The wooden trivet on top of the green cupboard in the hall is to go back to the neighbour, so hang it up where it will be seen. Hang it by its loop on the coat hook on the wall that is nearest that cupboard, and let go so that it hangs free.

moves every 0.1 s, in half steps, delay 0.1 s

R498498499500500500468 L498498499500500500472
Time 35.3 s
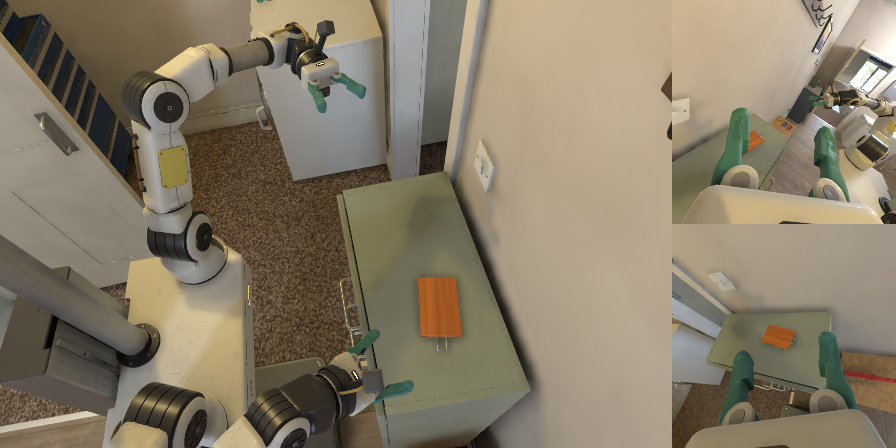C556 R499663296571550550551513415072e402638219 L485633407552507415417484447072e406612394

R501502498494496498500
R503508497486492492500
R508518497475486486500
R512526496466482483500
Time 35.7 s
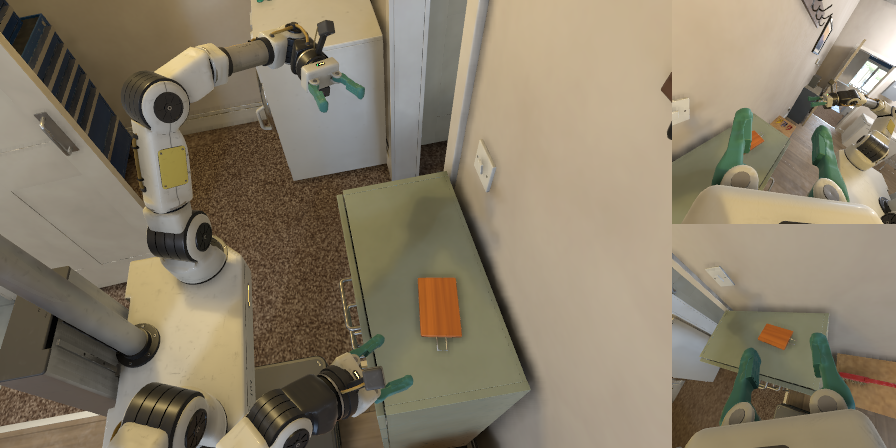C556 R500665295571551549554506416043e403638219 L485633407552507415417484447055e406612394

R517532496457476479500
R521538495451472477500
R522544498445468475500e530482511
R524546498445468475500e532472518
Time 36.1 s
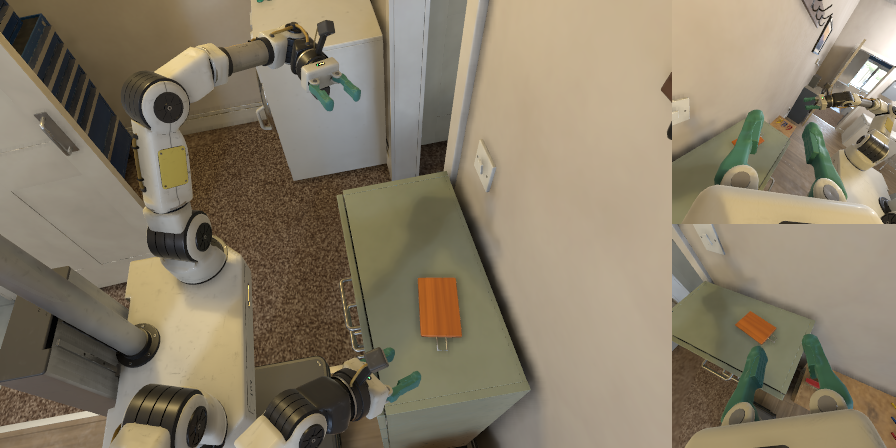C556 R504672295570554546566473430040e407638219 L485633407552507415417484447044e406612393

R523544500445468475500e532470523
R523544502445468475500e535470526
R521546506443468474500e538470529
R521546508443466474500
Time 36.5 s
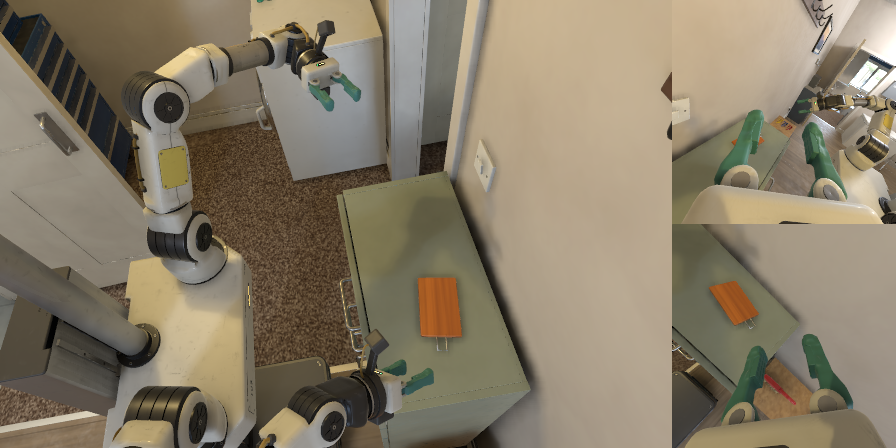C556 R509681295571558540571440463040e414632223 L485633407552507415417484447044e406613393

R519546512445466475500
R518546513445466475500
R516546515445466475500
R515544516445466477500
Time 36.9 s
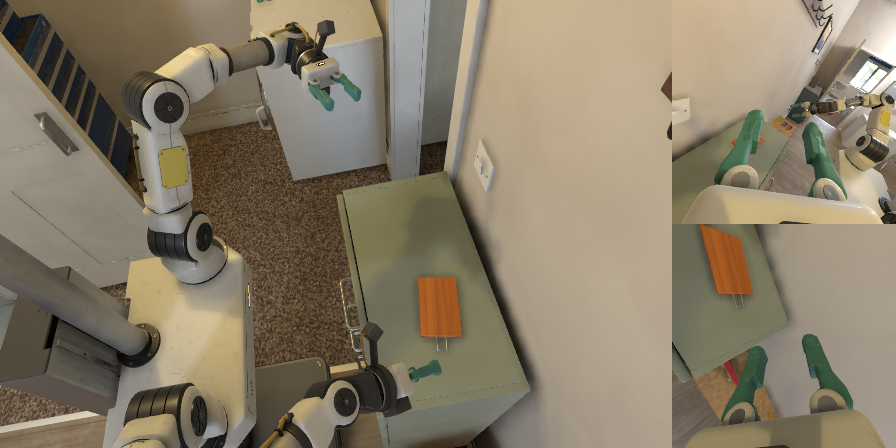C556 R513691298572560535562422506040e424629228 L485633407552507415417484447044e406613393

R512542519447466477500
R510538523447466476500
R510536525447466476500 L499506491504502500500
R509532527445466475500e551502530 L506518479508504501500
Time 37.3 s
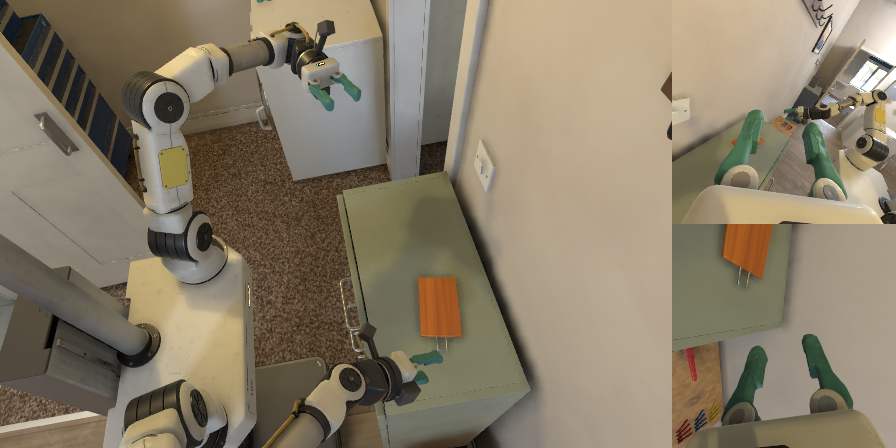C556 R516700302575560530542423548040e434629233 L485633407552507415417484447044e406613393

R506528530445464475500 L515534461516508502500
R503522531447464476500 L522548448522510504500
R500516534448464474500 L527556440528514504500
R495510536448466474500 L529562434530514505500
